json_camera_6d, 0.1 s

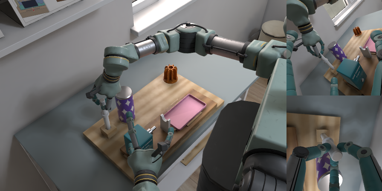R -153 29 1054, -29 61 73, -32 -79 53, 16, tips 0 -16 145, 13 7 146, -14 9 146. L 2 110 844, -3 -67 74, 100 -2 2, 142, tips 0 82 147, 71 -41 147, -71 -41 147. Base. Camera 989, -5 -69 -72
{"right": {"position": [-0.153, 0.029, 1.054], "rotation": [-0.902, 0.078, -0.424, -0.317, -0.786, 0.531], "gripper": 0.016, "thumb": [0.000, -0.016, 0.145], "index": [0.013, 0.007, 0.146], "middle": [-0.014, 0.009, 0.146]}, "left": {"position": [0.002, 0.110, 0.844], "rotation": [-0.002, -0.740, -0.672, 1.000, -0.020, 0.019], "gripper": 0.142, "thumb": [0.000, 0.082, 0.147], "index": [0.071, -0.041, 0.147], "middle": [-0.071, -0.041, 0.147]}, "base": [0.000, 0.000, 0.000]}

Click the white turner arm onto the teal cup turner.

{"right": {"position": [-0.152, 0.001, 1.026], "rotation": [-0.908, 0.037, -0.416, -0.284, -0.784, 0.552], "gripper": 0.001, "thumb": [0.000, -0.002, 0.138], "index": [-0.006, -0.004, 0.134], "middle": [0.006, -0.003, 0.133]}, "left": {"position": [0.002, 0.110, 0.844], "rotation": [-0.001, -0.741, -0.672, 1.000, -0.020, 0.019], "gripper": 0.142, "thumb": [0.000, 0.082, 0.147], "index": [0.071, -0.041, 0.147], "middle": [-0.071, -0.041, 0.147]}, "base": [0.000, 0.000, 0.000]}
